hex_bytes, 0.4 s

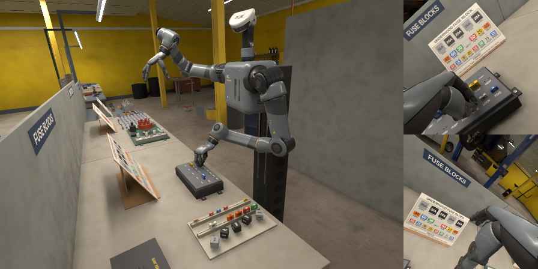R -248 78 1164, 0 100 0, -96 0 -28, 96, tips 17 -13 122, 29 106 123, 6 107 125, -18 107 121. L -42 552 1060, -10 99 -4, 89 11 45, 0, tips 16 -40 123, 24 -55 125, 6 -54 125, -14 -43 56. Base. Camera 626, -2 33 94, 100 6 0

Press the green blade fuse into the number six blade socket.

8008008008008008000008008008008008008008008008008008008008027E976180A809800FFF7F98037F4800800800800800800800800800800800800
